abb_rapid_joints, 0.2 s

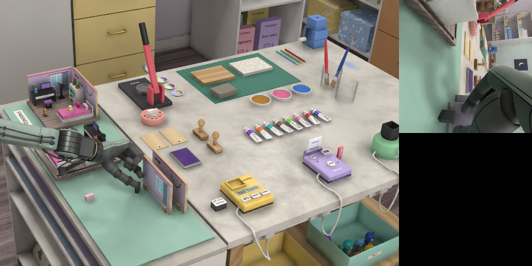R joints 6 1 71 49 -24 -114, 632 -8 820, 61 -35 -71, 55 83 6, 13, tips 19 33 149, 21 78 150, 8 53 90, -13 49 80. Torso joints 821. Camera 251 -1519 1951, 30 79 -53, 95 -32 5
MoveAbsJ [6.0,1.0,71.1,48.8,-23.7,-114.0], vmax, fine, tool0;
g_MoveTo 13.1;
Set_thumb [19.4,33.3,148.8];
Set_index [20.9,78.5,150.5];
Set_middle [8.0,52.6,89.9];
Set_ring [-13.1,48.7,79.6];
Set_torso [820.8];

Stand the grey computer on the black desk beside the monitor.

MoveAbsJ [5.9,1.1,70.9,48.9,-23.6,-114.2], vmax, fine, tool0;
g_MoveTo 12.7;
Set_thumb [19.6,32.8,148.8];
Set_index [20.8,78.4,150.4];
Set_middle [7.9,52.5,89.4];
Set_ring [-13.1,48.7,79.7];
